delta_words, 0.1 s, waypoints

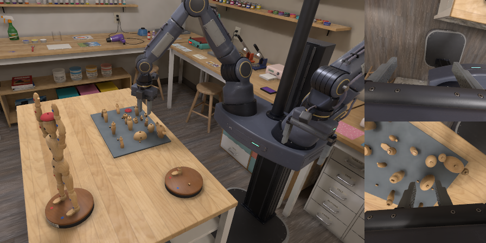R -136 569 1014, 0 100 0, 91 0 -40, 37. L 401 441 604, 0 100 0, -60 0 80, 110. Base. Camera 707, 4 52 85, 100 -7 0

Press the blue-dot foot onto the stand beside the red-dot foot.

R left 27 down 3 away 44 ccw 5 L right 0 tipaway 0 B500500500
